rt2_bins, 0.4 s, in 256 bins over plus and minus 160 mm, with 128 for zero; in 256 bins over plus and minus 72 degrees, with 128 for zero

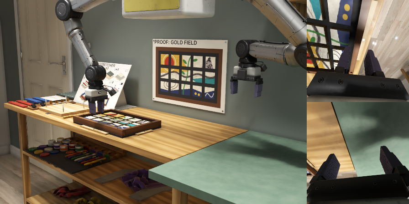R 290 -171 218, 0 0 -100, 0 -100 0, 94. L 1 434 96, 0 0 -100, -100 1 0, 35. Base. Camera -960 -847 446, 71 68 -19, 69 -72 0

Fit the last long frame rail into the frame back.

0 128 128 128 128 128 128 0 128 128 144 128 128 128 15 128 128 128
